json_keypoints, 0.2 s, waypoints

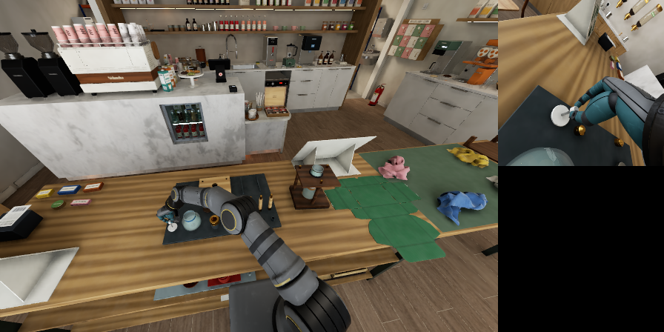R 484 453 869, 0 0 -100, 17 99 0, 3, tips 13 27 104, 13 48 105, 5 37 58. Base. Head -9 41. Camera 23 147 1571, 74 -11 -66, -15 -99 0
{"arm": {"points": [484.0, 452.6, 989.1, 482.1, 441.8, 869.1, 486.0, 464.1, 869.2], "thumb": [12.6, 27.2, 104.3], "index": [13.4, 47.9, 105.2], "middle": [5.3, 36.9, 57.8]}, "base": [0.0, 0.0, 0.000], "head": [-0.150, 0.721]}

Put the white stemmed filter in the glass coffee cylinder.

{"arm": {"points": [484.2, 452.7, 989.1, 482.6, 443.2, 869.1, 486.0, 462.9, 869.2], "thumb": [13.6, 35.1, 102.2], "index": [14.6, 39.9, 102.5], "middle": [5.3, 36.9, 55.2]}, "base": [0.0, 0.2, 0.000], "head": [-0.148, 0.721]}
